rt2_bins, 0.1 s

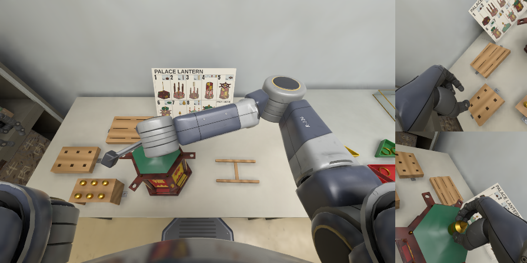R 342 151 288, 0 1 -100, 84 54 1, 21, tips 14 28 124, 24 64 125, 6 64 125, -10 43 56, -22 41 51. L 344 561 334, 0 1 -100, -96 26 0, 11, tips 15 -28 125, 15 -66 126, 6 -43 74, -10 -40 66, -21 -39 60. Base. Head 0 57. Camera 103 2 748, 54 0 -84, 0 -100 0

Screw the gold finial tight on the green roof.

0 128 128 128 129 128 149 189 128 127 128 128 129 128 128 129 128 128 128 128 128 128 128 128 128 128 128 128 128 227 128 128 128 128 128 128 128 128 128 128 128 128 128 128 128 128 128 128 128 128
